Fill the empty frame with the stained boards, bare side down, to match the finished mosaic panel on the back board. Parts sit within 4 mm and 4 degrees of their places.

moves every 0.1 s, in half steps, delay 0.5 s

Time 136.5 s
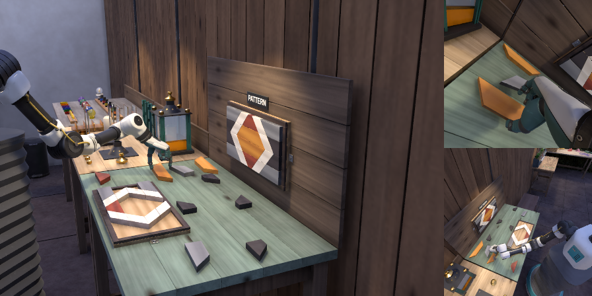C516 R432644699503600501594497535043t515508624i515586625m506544574r490541565l478539560e360601625

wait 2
R497516500t500504500i500495500
R496532501
R494530499t500504500i500495500
R497512500t499504500i500495500
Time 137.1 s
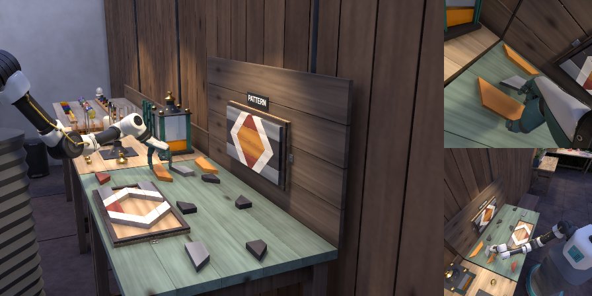C516 R432644699503600501594497535043t515508624i515586625m506544574r490541565l478539560e360601625

Ri500495500
Rt500503500i500495500
Rt500504500i500495500
Ri500495500
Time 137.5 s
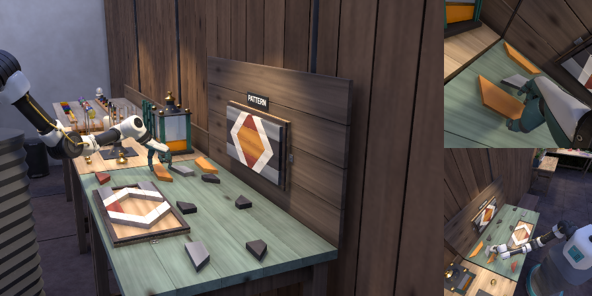C516 R432648699502600501594497535037t515511624i515582625m506544574r490541565l478539560e359601625

R497496500t501507499i501493499l501500499
R497494500t501515498i502485497m500500497r500500497l501500497
R497488500t502522496i503479495
R497478500m500500497r500500497l501500497
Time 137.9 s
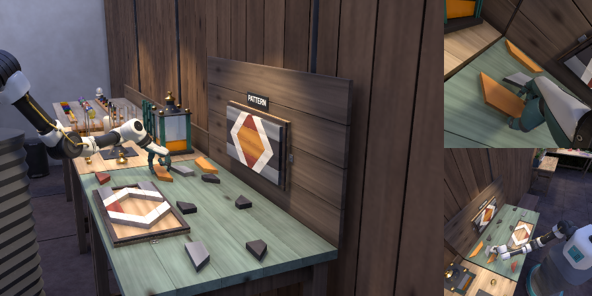C516 R432649699503600501594497535031t515514625i515576626m506544574r490541565l478539560e359601625

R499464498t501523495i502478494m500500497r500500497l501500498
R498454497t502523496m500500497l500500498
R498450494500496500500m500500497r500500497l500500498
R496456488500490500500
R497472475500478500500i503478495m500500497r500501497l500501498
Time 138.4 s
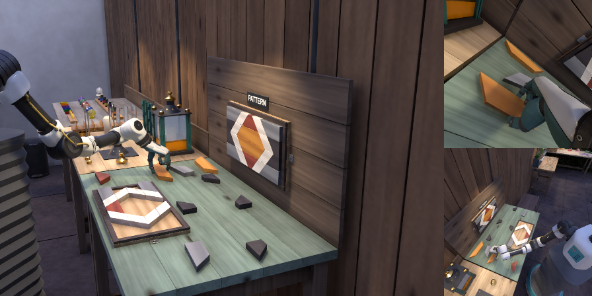C516 R432648699503600501594497535029t515516624i516574625m506544571r490541563l479539557e359601625

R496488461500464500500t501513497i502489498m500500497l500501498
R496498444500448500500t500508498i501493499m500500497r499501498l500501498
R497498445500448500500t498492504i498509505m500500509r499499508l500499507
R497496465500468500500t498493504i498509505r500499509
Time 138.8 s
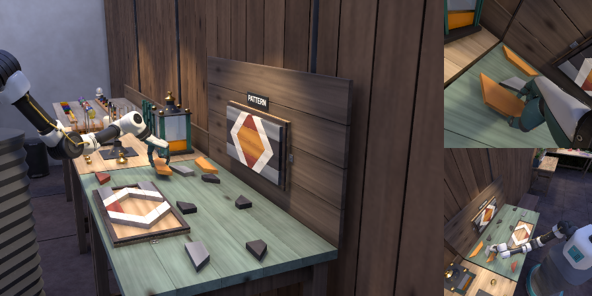C516 R432639698503600501593497538007t516530623i516559622m506544567r491540559l479539554e360601623

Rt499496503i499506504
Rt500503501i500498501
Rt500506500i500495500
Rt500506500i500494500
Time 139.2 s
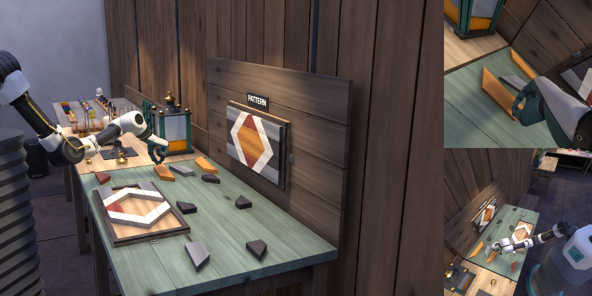C516 R432639689503600502577497563000t516538621i517553622m507543566r490541559l479540554e366603607

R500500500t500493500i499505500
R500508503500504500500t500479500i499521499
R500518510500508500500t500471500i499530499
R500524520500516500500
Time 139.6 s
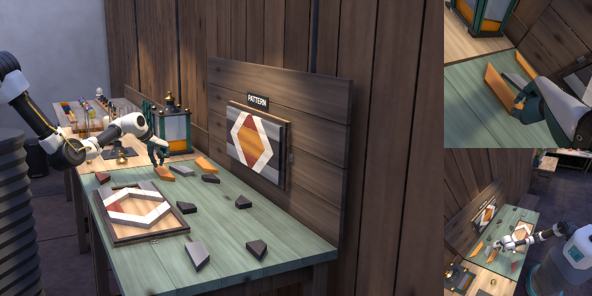C516 R431638688502600502574497567000t515536625i516557626m506544574r490540566l479539560e367603605

R503522528499522498500i500512500
R503512535499528498500
R502502538500532500500
R502496538500532500500t500499500
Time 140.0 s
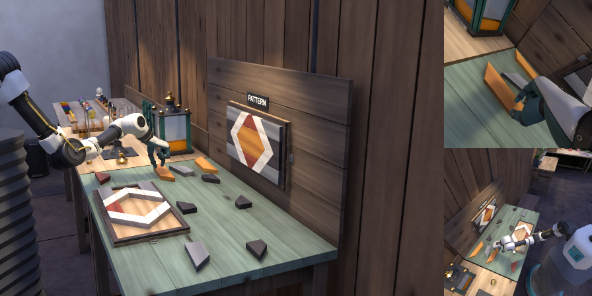C516 R432641689502600502576497565024t515520625i515574626m507544574r490540566l479539560e366604607

R502496530500526500500
R502496523499520498500
R501496514502514499500
hold
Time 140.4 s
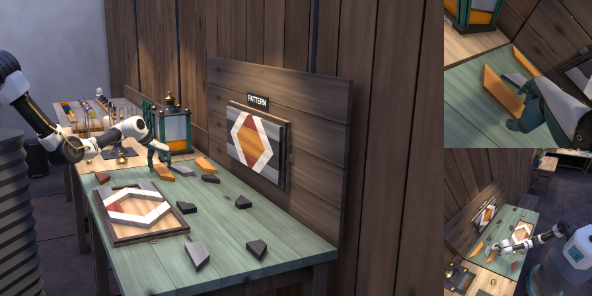C516 R433644695502600501586497550042t515508625i515586626m506544574r490540566l479539560e362602618

R498496501
hold
hold
R499512498t500504500i500496500
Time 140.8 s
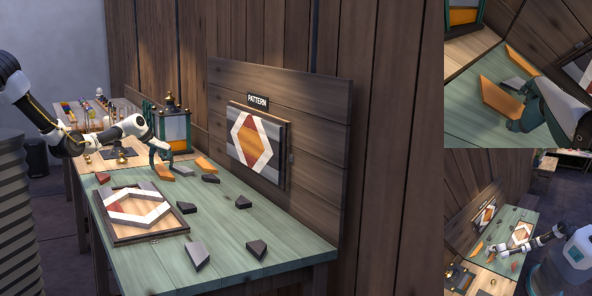C516 R433644701502600501593498537042t515508625i515586626m506544574r490540566l479539560e361600626

R499528496
R499526496i500496500
R499512498t500503500i500495500
R497500500t500503500i500495500
Rt500503500i500495500
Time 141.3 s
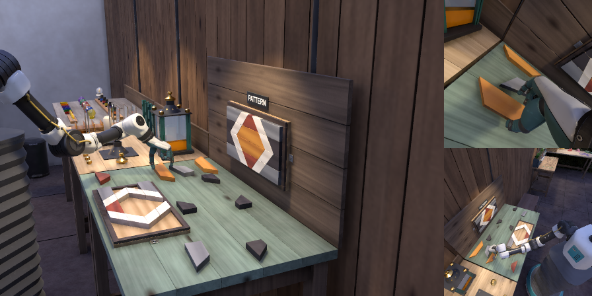C516 R434644701503600501593497536042t515508625i515586626m506544574r490540566l479539560e361599627

Rt500499500i500494500
Rt500498500i500495500
Rt500503499i500496499
R497494500t501513499i501490498m500500498r500500498l500500498
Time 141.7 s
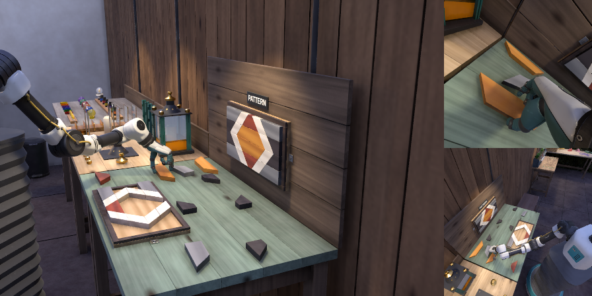C516 R434649700502600501593497536035t515512625i515579626m506544574r490540566l479539560e360600627

R497488500t501521497i502483496m500500497r500500497l501500497
R497478500t501522497i502480495m500500497
R499464498t501523496i503478494m500500497r500500497l501501497
R498454497i503477494m500500497r500500497
